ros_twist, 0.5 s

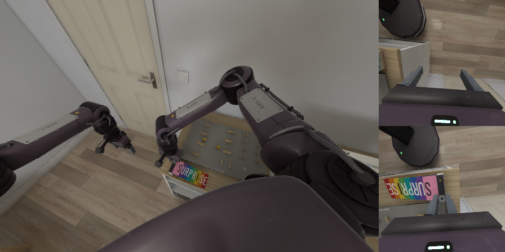R 415 -74 96, 0 0 -100, 74 67 0, 18. L 573 140 135, 0 0 -100, 71 70 0, 96. Base. Head -26 51. Camera 125 -31 754, 56 -27 -78, -44 -90 0

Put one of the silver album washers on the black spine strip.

right_twist: {linear: {x: -0.005, y: 0.006, z: -0.024}, angular: {x: -0.01, y: 0.00, z: 0.03}}
right_gripper: {position: 0.016}
left_twist: {linear: {x: 0.001, y: -0.002, z: 0.000}, angular: {x: 0.00, y: 0.00, z: 0.00}}
left_gripper: {position: 0.096}
cmd_vel: {linear: {x: 0.000, y: 0.000}, angular: {z: 0.000}}
head: {pan: 0.00, tilt: 0.00}
